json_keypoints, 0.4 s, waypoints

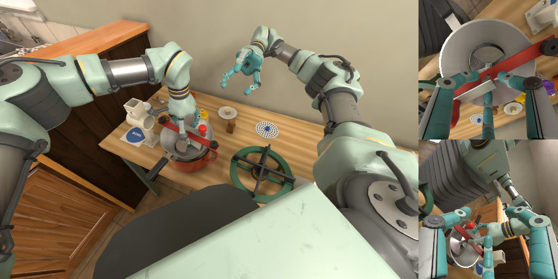R 437 -274 354, -59 79 -17, 64 59 50, 71, tips 0 -43 147, 37 22 147, -38 22 147. L 475 -106 184, 0 0 -100, 82 58 0, 40, tips 0 28 147, 24 -14 147, -24 -14 147. Base. Head -24 52. Camera 96 -34 599, 56 -25 -79, -41 -91 0
{"right": {"points": [507.9, -368.8, 373.7, 407.7, -300.9, 331.2, 465.5, -247.8, 376.5], "thumb": [0.0, -43.3, 146.6], "index": [37.4, 21.7, 146.7], "middle": [-37.6, 21.6, 146.9]}, "left": {"points": [474.8, -106.7, 304.5, 499.3, -89.2, 184.6, 450.6, -123.6, 184.4], "thumb": [0.0, 28.1, 146.5], "index": [24.1, -14.1, 146.8], "middle": [-23.6, -14.1, 146.7]}, "base": [0.0, 0.0, 0.000], "head": [-0.419, 0.906]}

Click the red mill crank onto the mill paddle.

{"right": {"points": [507.9, -368.8, 373.7, 407.7, -300.9, 331.2, 465.6, -247.7, 376.5], "thumb": [0.0, -43.1, 146.3], "index": [37.6, 21.3, 146.7], "middle": [-38.2, 22.2, 146.7]}, "left": {"points": [479.7, -100.1, 374.4, 511.0, -77.8, 254.5, 448.7, -121.8, 254.3], "thumb": [0.0, 38.6, 146.6], "index": [33.7, -19.5, 146.9], "middle": [-33.7, -19.8, 146.4]}, "base": [0.2, 0.1, 0.000]}
